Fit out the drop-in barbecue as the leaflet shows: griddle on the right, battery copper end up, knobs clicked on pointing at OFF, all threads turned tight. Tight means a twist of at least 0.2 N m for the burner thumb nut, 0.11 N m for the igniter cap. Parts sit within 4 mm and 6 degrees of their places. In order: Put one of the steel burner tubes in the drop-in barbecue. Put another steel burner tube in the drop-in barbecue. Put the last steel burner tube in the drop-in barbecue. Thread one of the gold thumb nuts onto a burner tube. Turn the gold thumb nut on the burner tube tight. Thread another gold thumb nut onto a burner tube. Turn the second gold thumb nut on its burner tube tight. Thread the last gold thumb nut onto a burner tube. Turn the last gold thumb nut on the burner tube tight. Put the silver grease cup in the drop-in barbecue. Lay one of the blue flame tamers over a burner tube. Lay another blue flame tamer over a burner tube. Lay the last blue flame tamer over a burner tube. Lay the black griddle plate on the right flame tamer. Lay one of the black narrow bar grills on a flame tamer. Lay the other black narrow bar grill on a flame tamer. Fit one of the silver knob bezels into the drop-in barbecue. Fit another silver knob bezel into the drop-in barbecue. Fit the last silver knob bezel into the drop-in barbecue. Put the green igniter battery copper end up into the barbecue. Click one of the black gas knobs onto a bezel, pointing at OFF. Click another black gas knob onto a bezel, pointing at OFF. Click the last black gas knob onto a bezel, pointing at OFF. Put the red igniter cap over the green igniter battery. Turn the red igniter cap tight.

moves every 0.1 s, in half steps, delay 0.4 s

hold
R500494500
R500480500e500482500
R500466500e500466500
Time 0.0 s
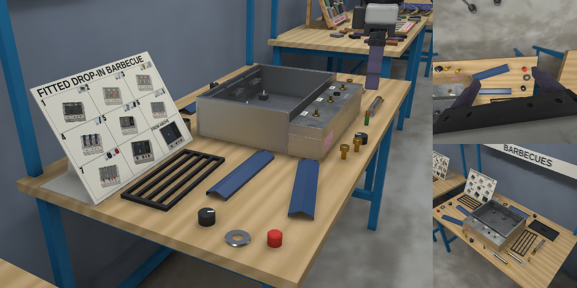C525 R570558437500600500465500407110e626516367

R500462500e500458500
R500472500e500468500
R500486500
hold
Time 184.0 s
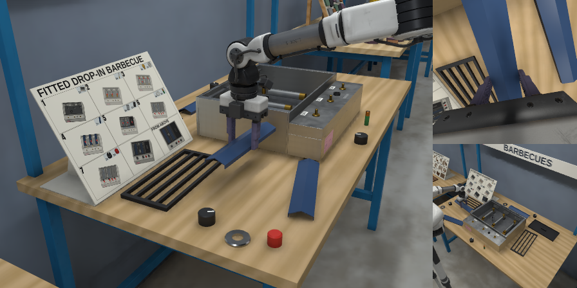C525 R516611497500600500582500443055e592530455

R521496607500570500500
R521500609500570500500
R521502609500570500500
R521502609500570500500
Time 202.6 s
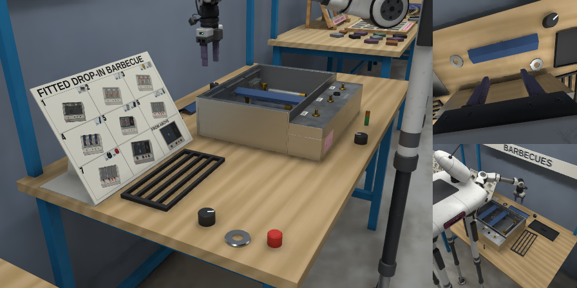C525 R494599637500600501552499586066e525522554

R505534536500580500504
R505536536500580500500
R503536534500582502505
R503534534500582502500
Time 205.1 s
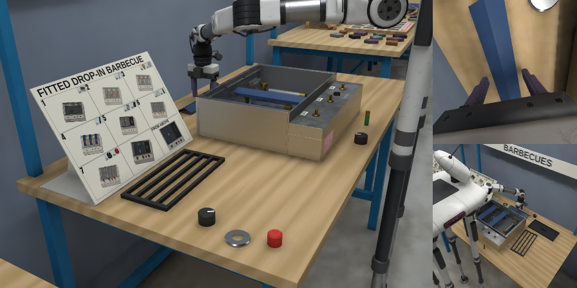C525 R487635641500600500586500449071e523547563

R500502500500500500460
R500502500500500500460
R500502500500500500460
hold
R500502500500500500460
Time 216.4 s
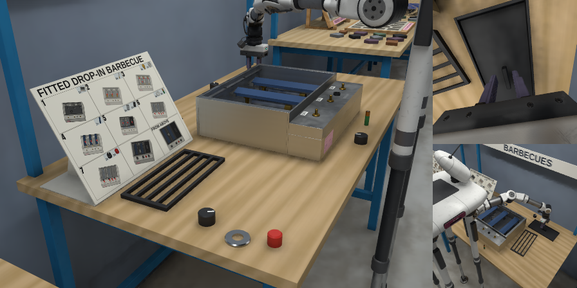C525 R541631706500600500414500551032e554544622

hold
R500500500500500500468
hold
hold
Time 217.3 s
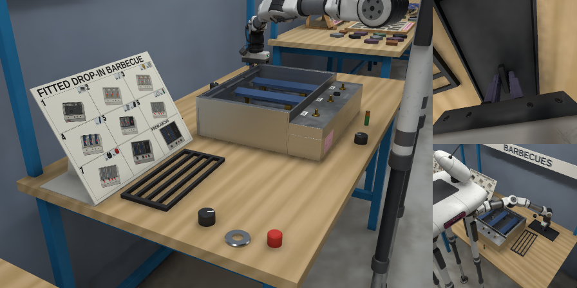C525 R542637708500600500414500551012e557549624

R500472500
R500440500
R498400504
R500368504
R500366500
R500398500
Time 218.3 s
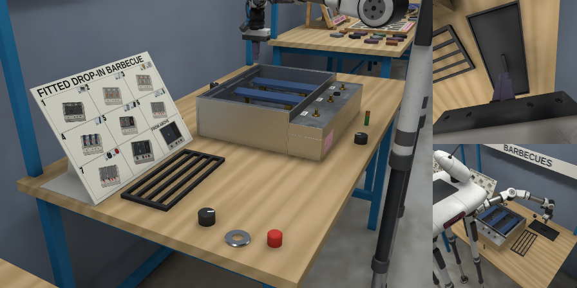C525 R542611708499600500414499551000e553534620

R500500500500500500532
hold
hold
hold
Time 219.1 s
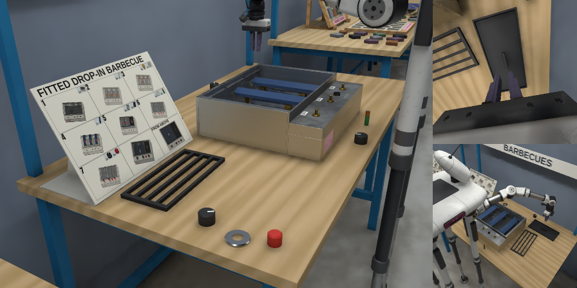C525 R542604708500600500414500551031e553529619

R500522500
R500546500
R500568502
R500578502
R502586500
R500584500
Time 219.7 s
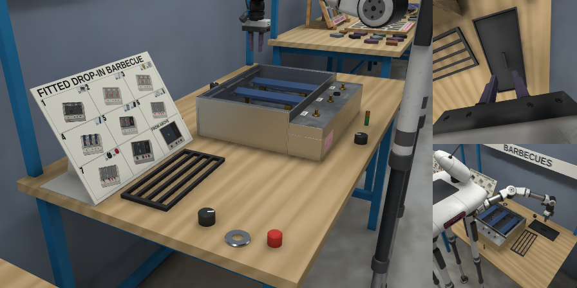C525 R542607707500600500414500551032e553531620

R500576500
R500566500
R500550500
R500534500
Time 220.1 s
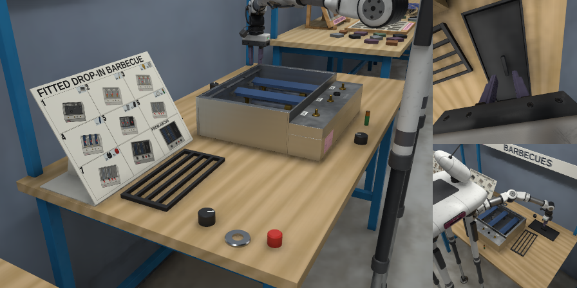C525 R542623708500600500414500551032e555541622

R500518500
hold
hold
R500500500500500500468
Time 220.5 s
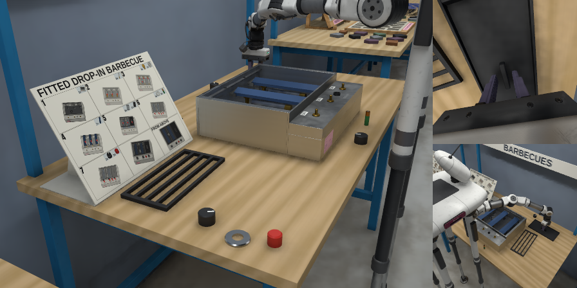C525 R542636708500600500414500551032e557549624

hold
hold
hold
hold
hold
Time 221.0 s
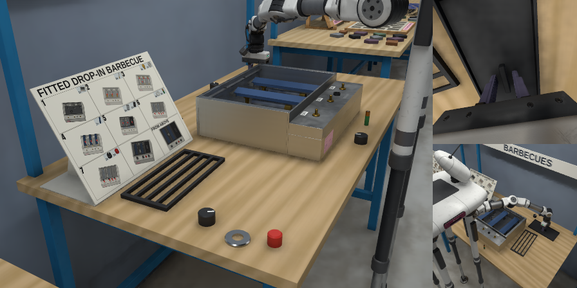C525 R542637708500600500414500551032e557549624

hold
hold
R500472500
R500440500
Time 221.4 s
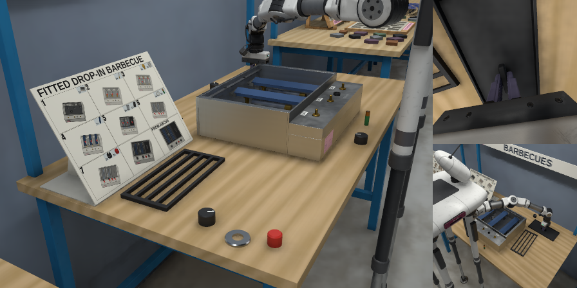C525 R542637708500600500414500551012e557549624

R498400502
R498368504
R498362502
R500372502
R500394502
R500414502
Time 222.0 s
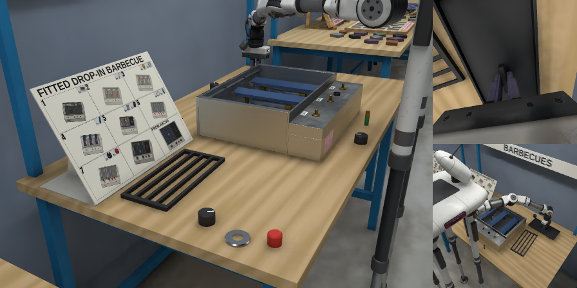C525 R542626708500600500414500551012e554539621

R500446500
R500474500
R500488500
hold
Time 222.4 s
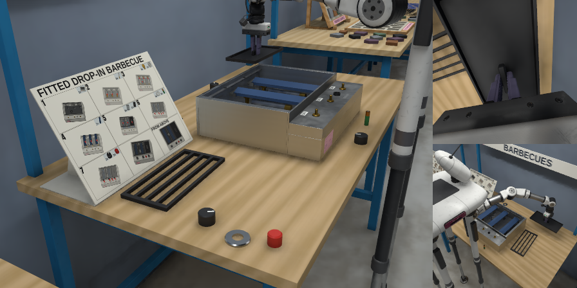C525 R542603708500600500414500551012e553528619

hold
hold
R500486498
R502486498
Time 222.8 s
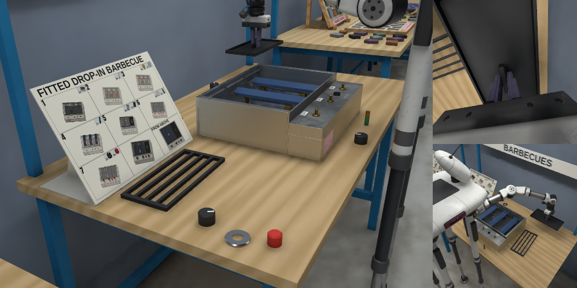C525 R542600708500600500414500551012e553527619

R502486498
hold
hold
hold
B498505500
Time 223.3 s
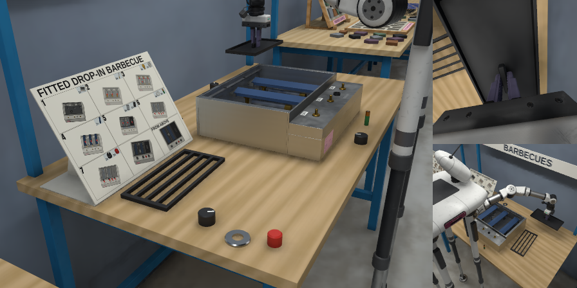C525 R542599708500600500414500551012e553527619

B494513500
B490523500
B487530500
B485535500
B484536500
B485535500
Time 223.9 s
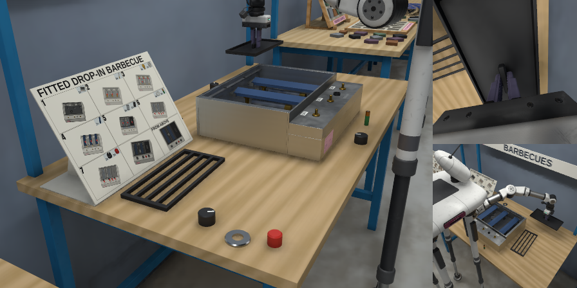C525 R542600705500600500414500551012e553527614

B487530500
B490522500
B494513500
hold
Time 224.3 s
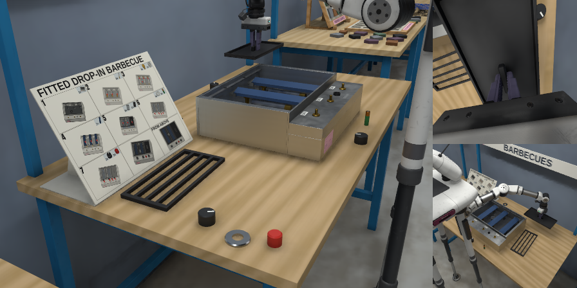C525 R540599689500600500414500551012e551527598

hold
hold
hold
hold
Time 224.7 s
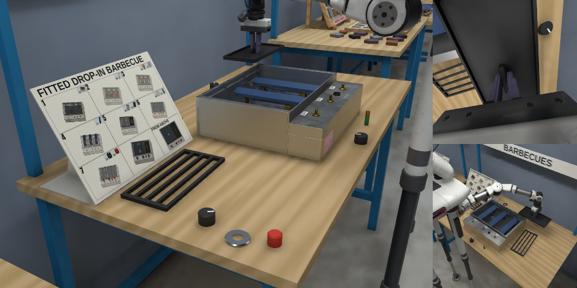C525 R539599679500600500414500551012e550527590

hold
hold
R509484480500516500500
R519478457500532500500
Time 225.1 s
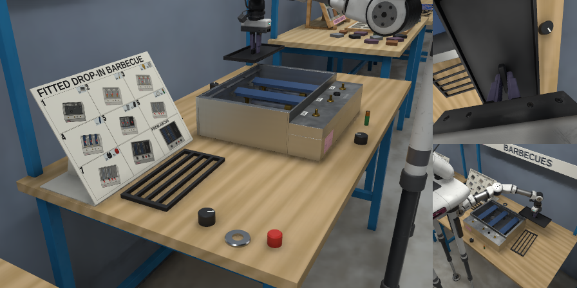C525 R539599680500600500414500551012e551527591

R528470431500550500500
R536468415500564500500
R542468407500572498500
R541472405500572498500
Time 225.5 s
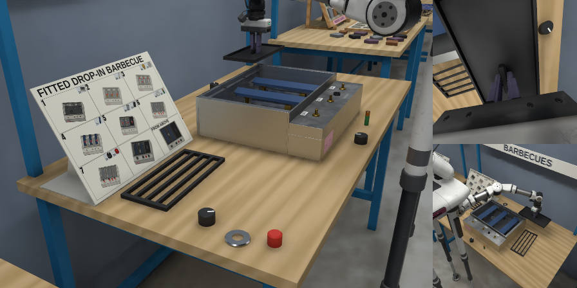C525 R540599677500600500419500558012e547523587

R541480403498572500500e454488419
R541488403498572500500
R543498405500572498500
R543504405500572498500
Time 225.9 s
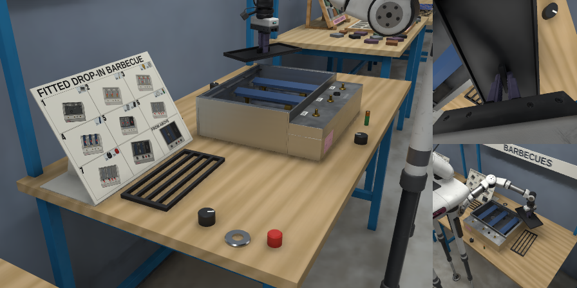C525 R548595660500600501454499589012e537513570

R541508405500570500500
R540510411498566498500
R530518433498550498500
R519522459500530498500
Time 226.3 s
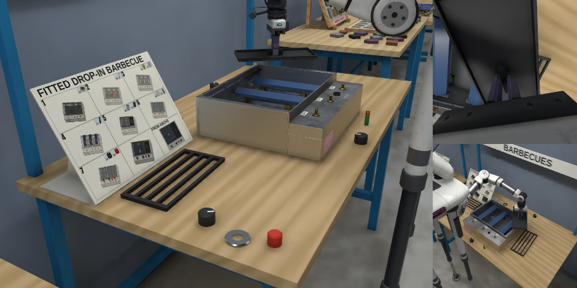C525 R556595640500600500507500600012e530513554

R508512482500512500500
R504498494
hold
hold
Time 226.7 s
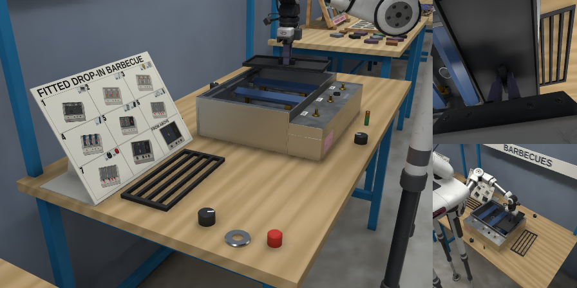C525 R563599625500600500546500589012e527513546

hold
hold
hold
hold
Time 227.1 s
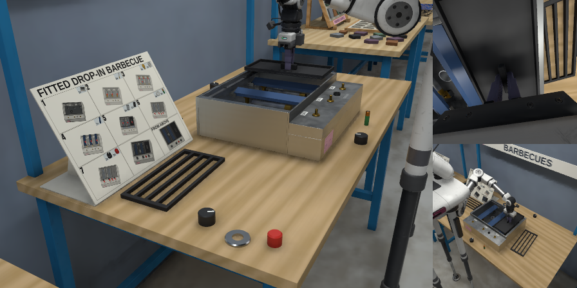C525 R564602622500600500551500586012e527514545

hold
R500492500
hold
R500492500
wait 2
R498494500502500504500
R496498500504500506500
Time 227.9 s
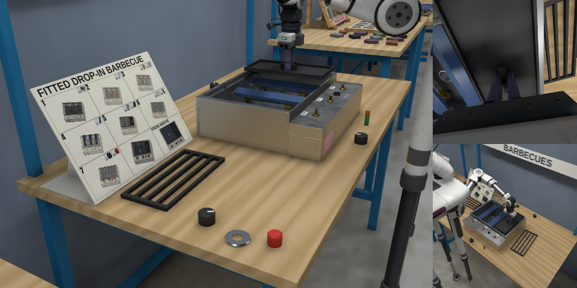C525 R564603623500600500551500586012e526514546

R498504500504500506500
R500508498502500504500
R504504496
R506498496
R506496498500500498500
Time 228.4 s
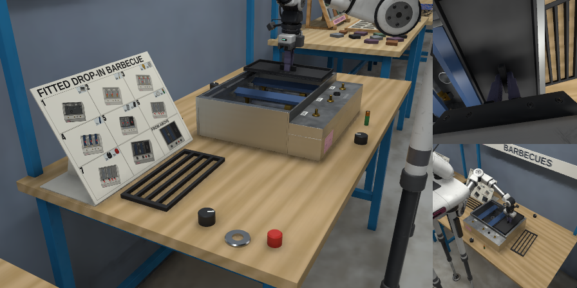C525 R563604623497600502551500586012e527514546

R502502498498500496500
R500506500498500496500
R500506500498500496500
R500500500
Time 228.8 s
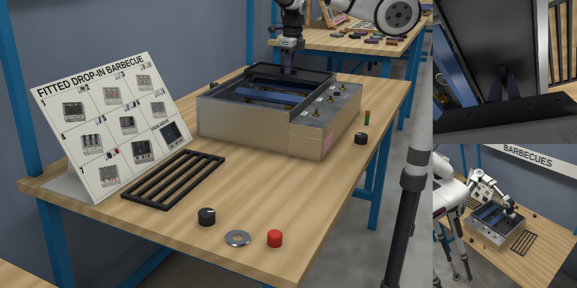C525 R564607622497600502551500586012e527515547

hold
hold
R500504498500500500513
hold
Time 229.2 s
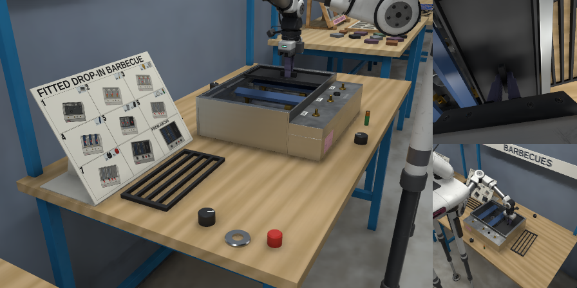C525 R564609622499600500551500586012e526517547

hold
hold
hold
hold
R498492498
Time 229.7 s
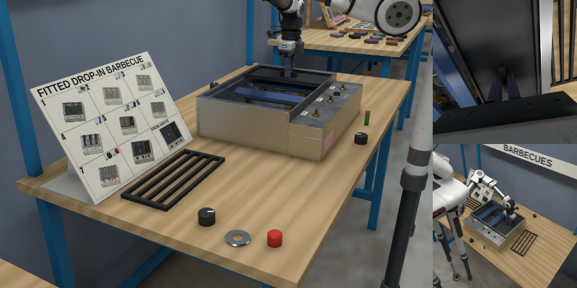C525 R564609622499600500551500586017e526518547

R498472498
R502458518500498500500
R507458552500496500500
R512472582500496500500
R513488596500494500500
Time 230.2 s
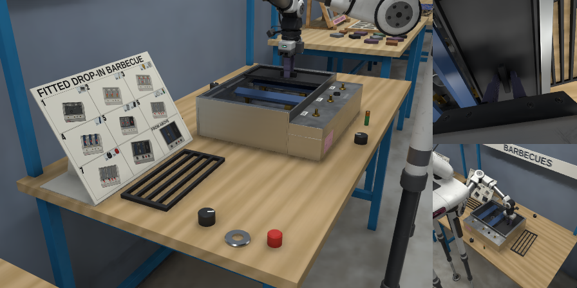C525 R564608622500600500551500586025e526516546

R515500600500494500497
R515510600500494500500
R513526598500494500500
R510546590500494500500
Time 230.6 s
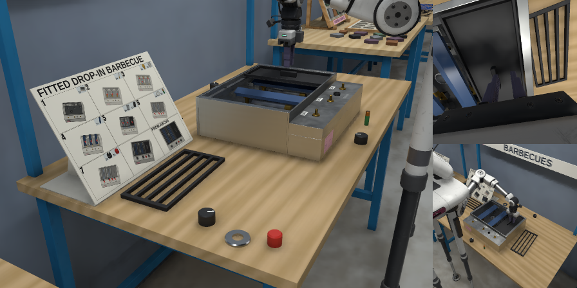C525 R565601634500600500549500587025e530516558

R510560584502494500500
R508566578502494502500
R508564564
R505556542502498502500
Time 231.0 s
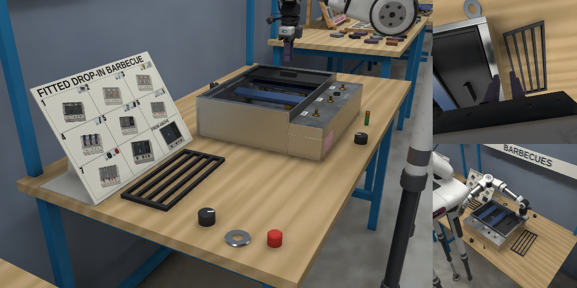C525 R568604655500600499545501590022e538524576

R501540522
hold
hold
R500500498500500500500
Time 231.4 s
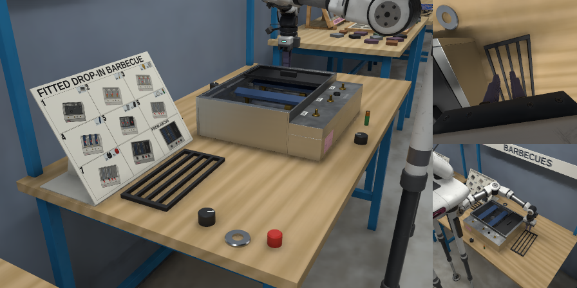C525 R570617670500600499542501591022e546534587

hold
R500502500
hold
hold
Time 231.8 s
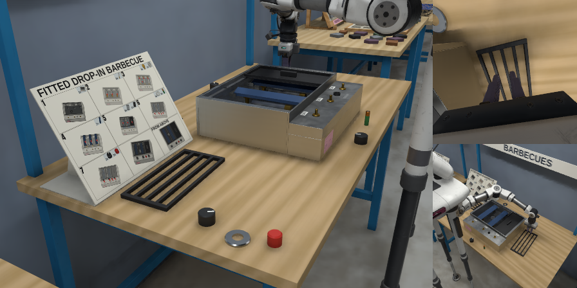C525 R570620672500600500541500591022e546536588

hold
R522512491
R544526483
R563538474
R571544472
R565552472
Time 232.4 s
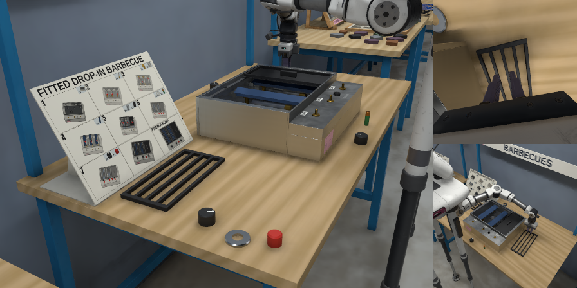C525 R571621671500600500541500591022e546536588

R551554479
R530548487
R512538494
R500520500
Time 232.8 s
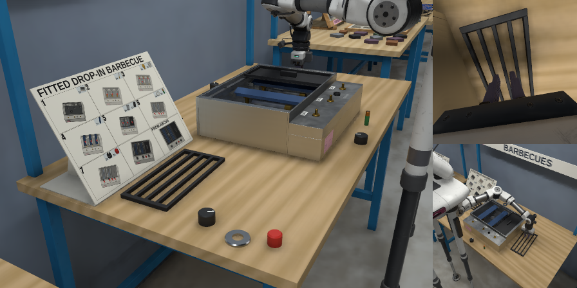C525 R585631666500600500541500591022e548539590

hold
hold
R500502500500500500478
hold
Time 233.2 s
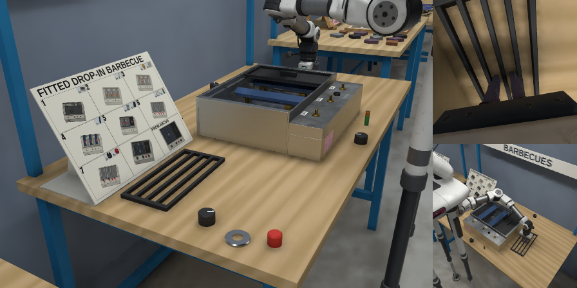C525 R589638664500600500541500591022e549543591

hold
hold
hold
hold
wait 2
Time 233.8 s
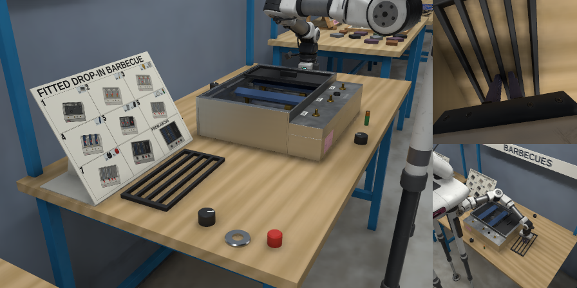C525 R589638664500600500541500591009e549543591

R500472500
R500442500
R500402504
R500372502
R500366502
R498376498
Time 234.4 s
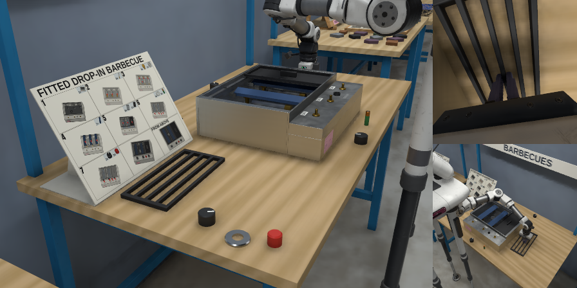C525 R589635664500600499541501591009e549540591

R485394478
R471412453
R454446427502502500500
R446476411
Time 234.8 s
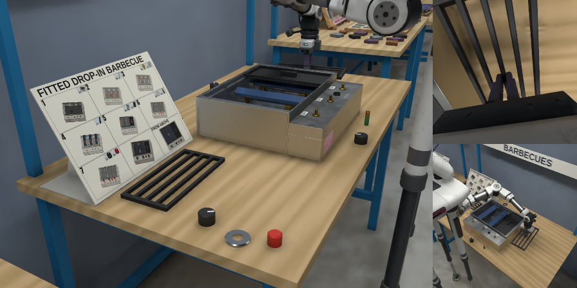C525 R589613664500600500541500591009e547530588

R441492404500502498500
R441492404498502498500
R441490404498504500500
R441490402
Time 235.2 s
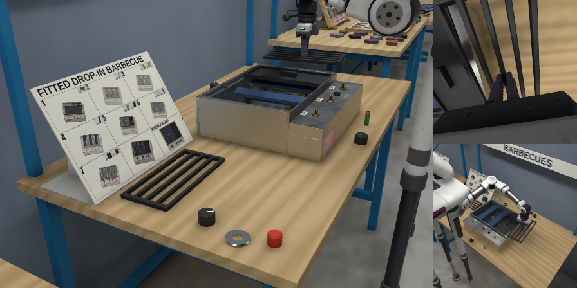C525 R580600650500600501542499591009e538518573

R441492402500502500500
R441492404500502500500e467510385
R441492404500502500500e469528379
R441492404500502500500
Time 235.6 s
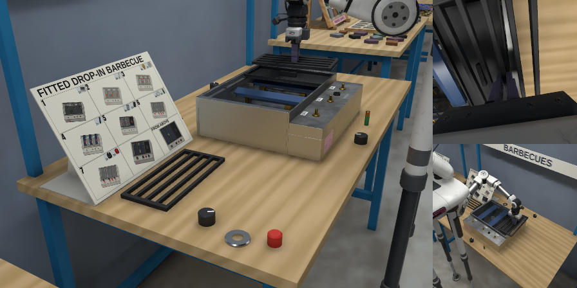C525 R568600629500600500545500590009e529514552

R441494402500502500500
R441492402500502500500
R441492402500502500500
R441492404500502500500
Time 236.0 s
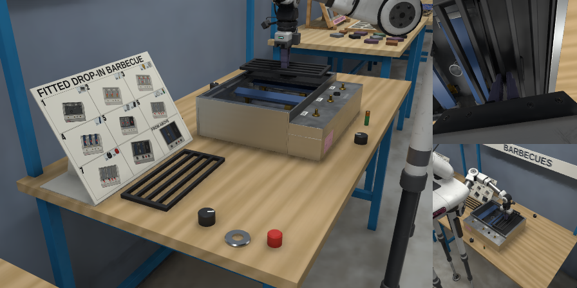C525 R556600609500600500546500589009e523516528

R441494404
R441492404498502500500
R441492402
R445494405500502500500
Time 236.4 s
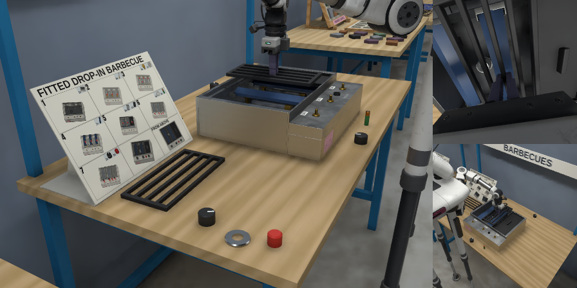C525 R544600588500600501549499587009e526515503

R456504427
R473514453
R487510478
hold
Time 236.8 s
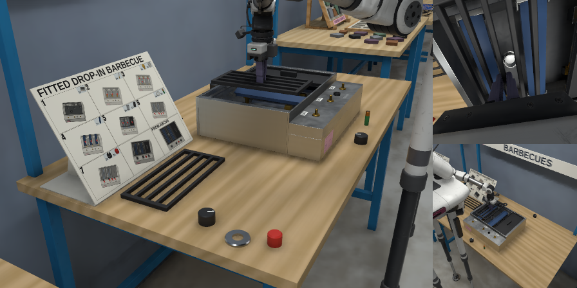C525 R532600568500600500550500586009e535515481

hold
hold
hold
hold
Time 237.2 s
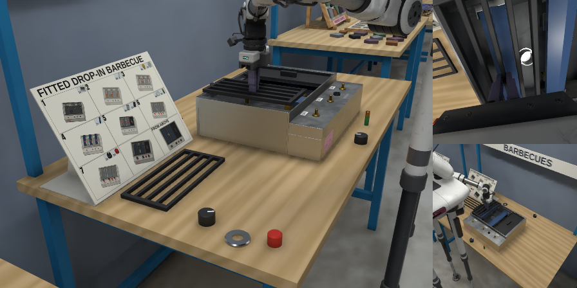C525 R528603561500600500550500586009e538516476

hold
R500496502500502504500
R498502506502502506500
R500508504502500506500
R502510500502500504500
R504504498
R506498496
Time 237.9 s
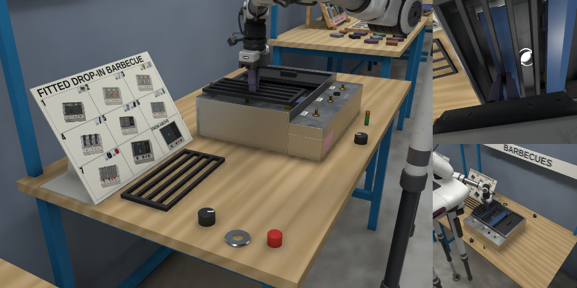C525 R528604562498600501551500586009e538516476

R506500496
R504506498498500496500
R500508500496500494500
R500508500496500494500
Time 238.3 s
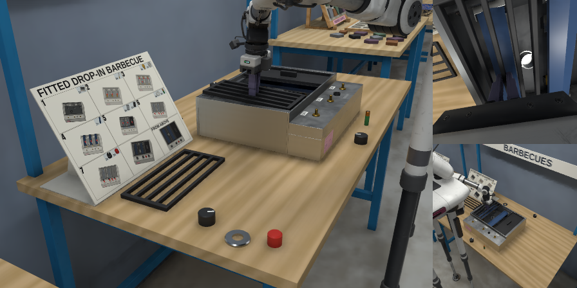C525 R528607562496600502551500586009e538517476

hold
hold
hold
R500494500
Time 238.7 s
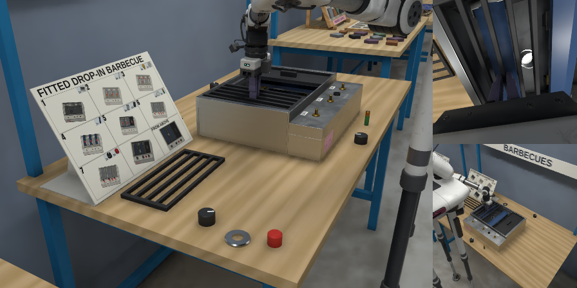C525 R528610562499600500551501586009e536519477

hold
hold
hold
R500502500500500500511
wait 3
R502496500
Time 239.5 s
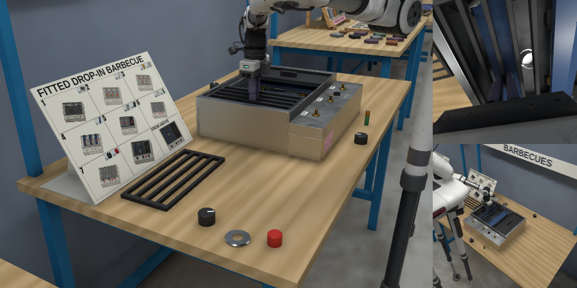C525 R528610562500600500551500586009e536520478

R500478498500502500500
R492460490500508500500
R469460467500530502500
R444472439500554500500
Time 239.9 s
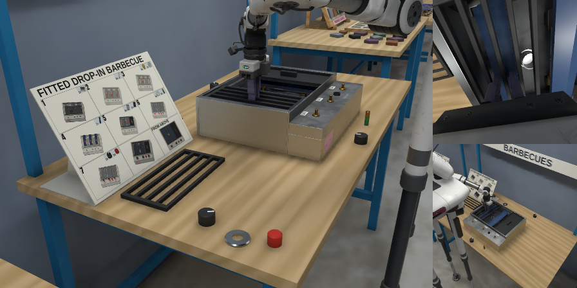C525 R528610562500600500551500586020e536520478

R430482424500566500500
R428488420500570500500
R428492420498572500500e535520453
R430496420498572500500
